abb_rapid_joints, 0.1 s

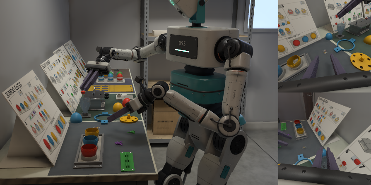R joints -9 70 8 123 -106 45 -1, 506 -300 954, 71 41 -57, 50 -87 0, 15. L joints 19 17 -40 117 -148 62 -4, 470 -56 868, 49 -67 -56, -81 -59 0, 46. Torso joints 341. Base. Camera 1081 1181 1325, -50 -83 -24, -86 51 1
T_ROB_R: MoveAbsJ [-8.6,69.8,7.6,123.3,-106.4,44.6,-1.4], vmax, fine, tool0;
T_ROB_R: g_MoveTo 15.2;
T_ROB_L: MoveAbsJ [19.1,17.2,-39.8,116.8,-148.0,62.4,-3.6], vmax, fine, tool0;
T_ROB_L: g_MoveTo 45.9;
Set_torso [341.1];
Set_base [0.0,0.0,0.0];

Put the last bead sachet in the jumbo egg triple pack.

T_ROB_R: MoveAbsJ [-8.5,69.8,7.5,123.3,-106.4,44.6,-1.4], vmax, fine, tool0;
T_ROB_L: MoveAbsJ [19.6,16.4,-40.3,115.2,-148.4,61.8,-3.8], vmax, fine, tool0;
